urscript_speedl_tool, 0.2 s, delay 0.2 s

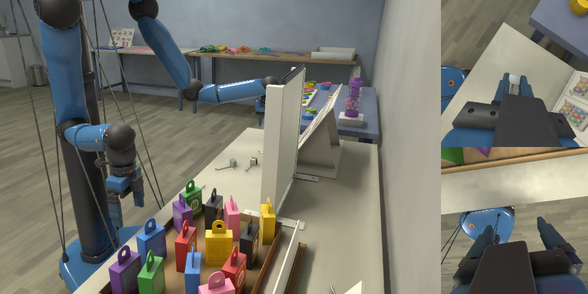R -255 517 786, 0 100 0, -33 0 -94, 94. L 199 474 1457, -1 86 50, 100 2 0, 23. Base. Camera 1301, 0 38 93, 100 0 0

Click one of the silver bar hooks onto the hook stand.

speedl(in_tool([0.000, 0.000, 0.000, 0.00, 0.00, 0.00]), a=5) # right
rq_move(0) # right
speedl(in_tool([-0.153, 0.041, -0.158, -0.52, -0.13, 0.95]), a=5) # left
rq_move(227) # left
set_base([0.000, 0.000, 0.00])
